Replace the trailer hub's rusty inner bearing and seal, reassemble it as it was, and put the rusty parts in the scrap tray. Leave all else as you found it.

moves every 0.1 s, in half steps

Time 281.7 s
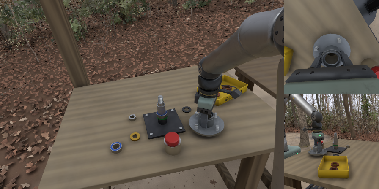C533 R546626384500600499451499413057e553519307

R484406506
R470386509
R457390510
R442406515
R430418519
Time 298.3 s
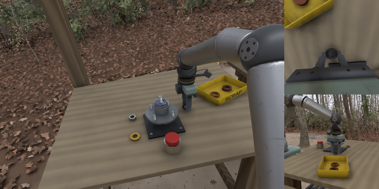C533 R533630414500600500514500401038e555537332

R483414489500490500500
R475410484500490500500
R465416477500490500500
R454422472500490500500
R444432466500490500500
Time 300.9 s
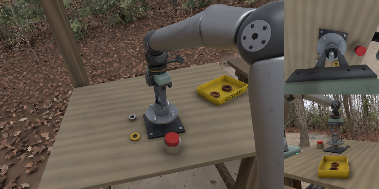C533 R504604395500600500537500407038e546525318

R500502500500500500522
hold
hold
hold
R500496500500498500500
R499484502500490500500
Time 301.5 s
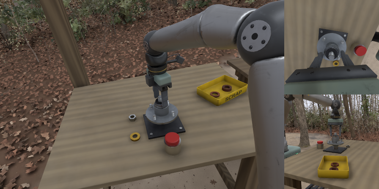C533 R504604395500600500538500407060e546525318

R496468502500482500500
R484452506500480500500
R466450511500478500500
R444480520500476500500
R425516527500478500486
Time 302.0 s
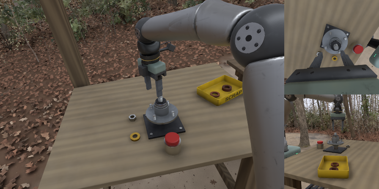C533 R496595398500600500555500417060e543527321

R419546528500478500500
R426564526500476500500
R433576526502476501500
R440582523502478501500
R449586519500478500500
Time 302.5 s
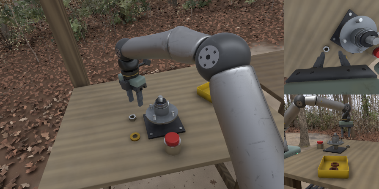C533 R477612405500600500572500431046e533540336

R460586514500478500500
R476566508502480501500
R491542503502482501500
R499518502502488501500
R500506500
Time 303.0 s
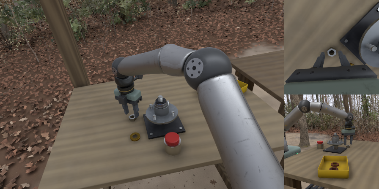C533 R471628408500600500583500445046e529548342

R501500498500500500500
R500500500
hold
R498502499
R500514500
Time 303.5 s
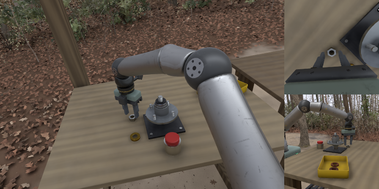C533 R470628407500600500583500445046e529548342

R500524500
R500526500
R500520500
R500510500
hold
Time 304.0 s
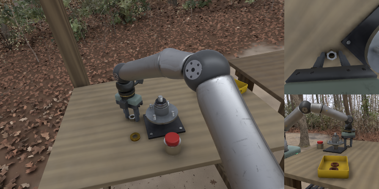C533 R470633407500600500583500445046e529549343

hold
hold
R500500500500500500474
hold
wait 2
R500498500
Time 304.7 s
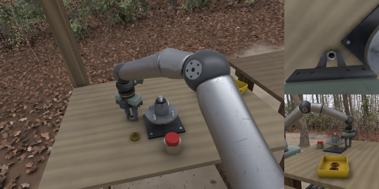C533 R470633407500600500583500445029e529549343

R502482501500496500500
R503460499500490500500
R507434497500480500500
R513414494500474500500
R528406490500472500500
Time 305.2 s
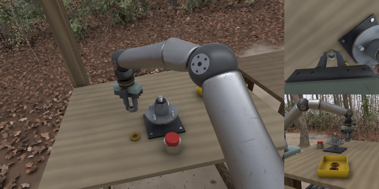C533 R473617407500600500591500459029e531545340

R540408486500472500500
R551418481500472500500
R560428477498470499500
R570438474498470499500e553462463
R578450472500472500500
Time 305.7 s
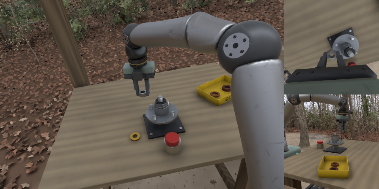C533 R487598401500600500599500483029e543534330

R582468470500472500500
R576484471498472499500
R553500482498474499500
R524510492500478500500
R507508497500486500500
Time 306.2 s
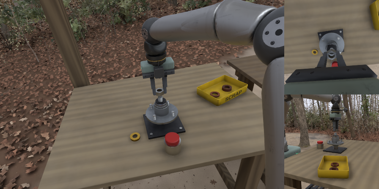C533 R504595395500600500600500510029e553527320

hold
R500500500
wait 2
R500502500
R500508500
R500516500
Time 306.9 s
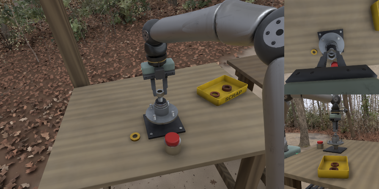C533 R504596395500600500599500511029e554527320

R500522500
R500522500
R500520500
R500512500
R500504500
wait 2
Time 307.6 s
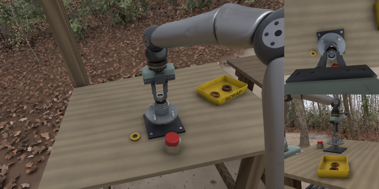C533 R504601395500600500599500510029e554528321

R500504500500544500500
R500504500500588500500
R500504500500602500500
R500504500500602500500
R500504500500604500500
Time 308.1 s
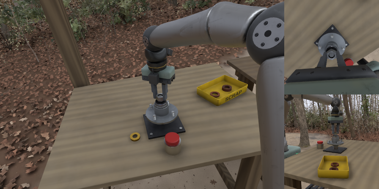C533 R504601395500600500582500443029e549525319

R500504500500604500500
R500504500499604502500
R500504500499604502500
R501504498500604500500
R501504498500604500500
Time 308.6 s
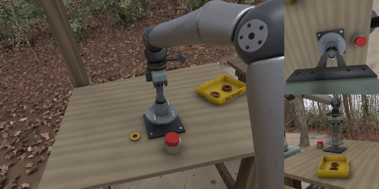C533 R504601395501600500498500400029e543524316

R501504498499602502500
R501504498499602502500
R501504498500604500500
R501504498500606500500
R501504498502604501500e492498495
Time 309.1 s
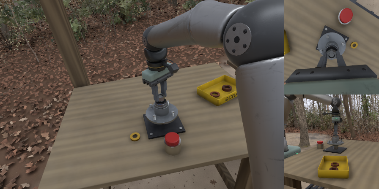C533 R504601396500600500416500446029e538523314

R501504498502604501500
R501502498499604502500
R501502498499602502500
R501502498500604500500
R499502497502604501500
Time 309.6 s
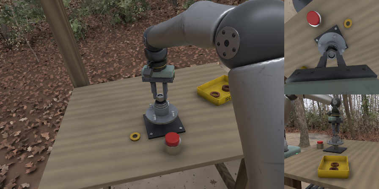C533 R504601396500600500405500530029e535522313

R499502497501602503500
R499502497501602503500
R499502497502604501500
R498502499502604501500
R498502499502604501500
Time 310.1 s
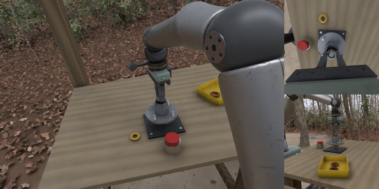C533 R504601395500600500472500596029e530522312

R500502500502602501500
R500502500502602501500
R500502500502604501500
R500502500502604501500
R500502500502596501500
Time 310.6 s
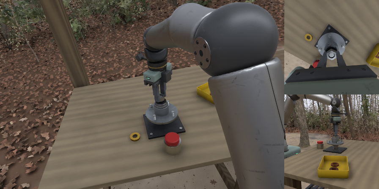C533 R504601395500600500571500570029e526522310

R500502500502560501500
hold
hold
hold
R500502500500500500517
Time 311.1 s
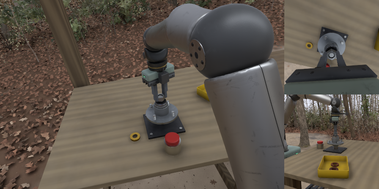C533 R504601395500600500587500549029e525522310

hold
hold
R500498500502500501500
R500500500502476501500
R500500500500434500500
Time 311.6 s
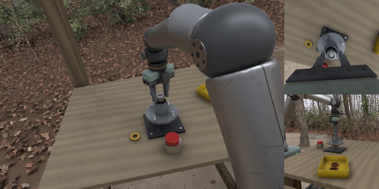C533 R504601395500600500579500561046e525522310

R500500500501406498500
R500500500500396500500
R500498500500394500500
R501500503500394500500
R498500499500396500500
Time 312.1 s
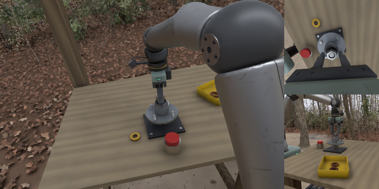C533 R504601395500600500492500600046e529522311

R500500500500396500500e522500507
R500500500500394500500
R502500501500394500500
R498500499500396500500
R500500500500396500500
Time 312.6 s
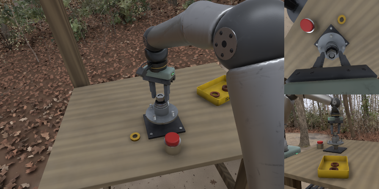C533 R504601395500600500412500547046e534522312

R500502500500396500500
R500500500500396500500
R500500500500394500500
R500500500501394498500
R500500500501396498500
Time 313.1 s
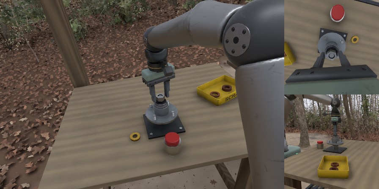C533 R504601395500600500409500459046e538523314

R500500500500396500500
R500500500500396500500
R500500500500394500500
R500500500498394499500e523506513
R502500501501396498500
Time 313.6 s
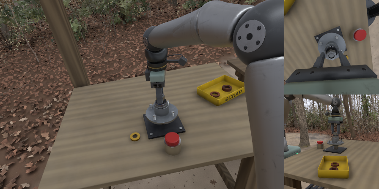C533 R504601395500600500496500400046e543524316

R500500500500396500500
R498500499500394500500
R499502502500396500500
R500500500500396500500
R500500500500420500500
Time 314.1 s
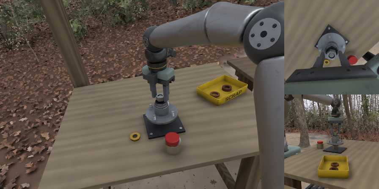C533 R504601395500600500581500441046e549525319

R500500500500462500500
hold
R500500500
R501500498500500500474
hold
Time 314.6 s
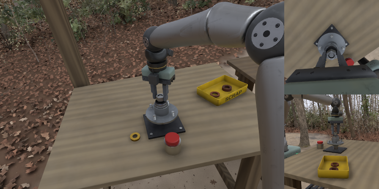C533 R504601395500600500586500449029e549526319

hold
hold
R502500501500508500500
R502500501500546500500
R502500501500584500500
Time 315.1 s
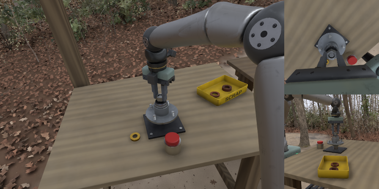C533 R504601395500600500571500430029e549525319

R502500501500602500500
R502500501500606500500
R502500501500606500500
R503500499500606500500
R503500499500606500500
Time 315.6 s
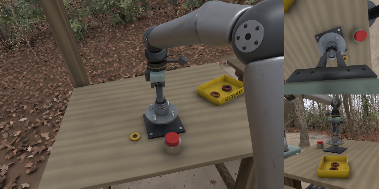C533 R503601395500600500479500402029e543523316

R501500498500606500500
R501500498500604500500
R501500498500604500500e490498493
R501500498500606500500
R501500498500606500500
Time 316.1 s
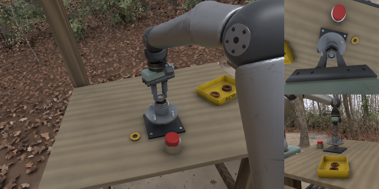C533 R504601396500600500406500466029e538523315

R501500498500606500500
R501500498500604500500
R501500498500604500500
R499500497500606500500
R499500497500604500500
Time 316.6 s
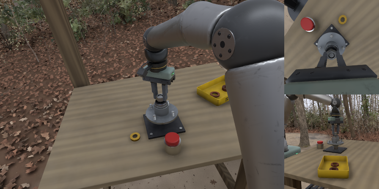C533 R504601396500600500415500553029e534522313

R499500497500604500500
R499500497500606500500
R499500497502606501500
R498500499500604500500
R498500499500604500500
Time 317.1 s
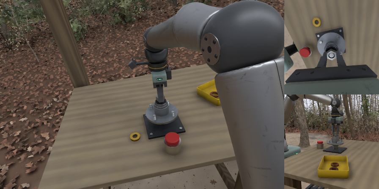C533 R504601395500600500509500600029e529522311

R498500499502606501500
R498500499500606500500
R500500500500604500500
R500500500502596501500
R500500500500560500500
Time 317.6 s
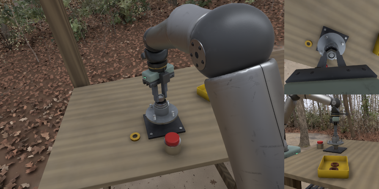C533 R504601395500600500582500557029e525522310

R500500500500522500500
hold
hold
R500500500500500500517
hold
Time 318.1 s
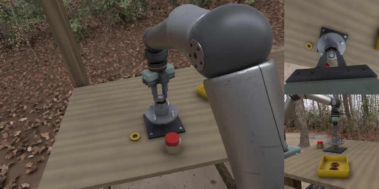C533 R504601395500600500588500548045e525522310

hold
hold
R500500500500492500500
R500500500500454500500
R500500500500416500500e521498504
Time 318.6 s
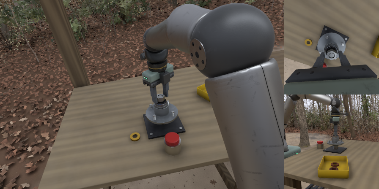C533 R504602395500600500573500568046e525522310

R500500500500398500500
R500500500500396500500
R499500502500394500500
R500500500500394500500
R500500500500396500500
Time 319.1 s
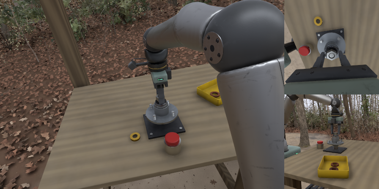C533 R504602395500600500492500600046e530522311

R500500500500396500500
R502500501500394500500
R500500500500396500500
R500500500500396500500
R500500500500396500500
